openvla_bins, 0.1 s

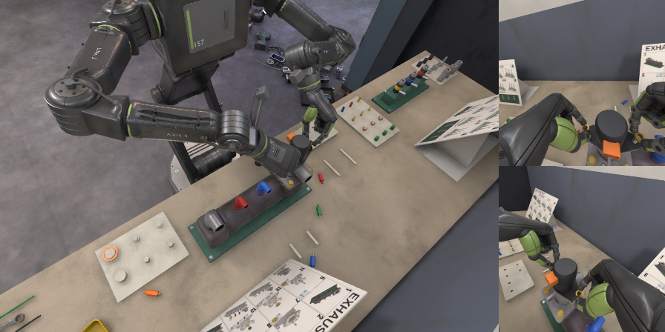R 92 -20 718, 12 14 98, 91 38 -16, 2, tips 16 34 124, 16 59 125, 7 43 67, -10 42 60, -21 40 54. L 175 -73 756, -23 81 54, -91 -37 17, 3, tips 16 -33 124, 16 -58 126, 7 -44 67, -10 -42 60, -22 -40 54. Base. Camera 821, 6 -53 -85

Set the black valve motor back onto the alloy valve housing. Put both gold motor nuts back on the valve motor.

128 129 130 128 128 128 0 128 128 128 128 128 128 128 128 128 128 128 128 128 128 128 128 129 130 128 128 128 0 128 128 128 128 128 128 128 128 128 128 128 128 128 128 128 128 128 128
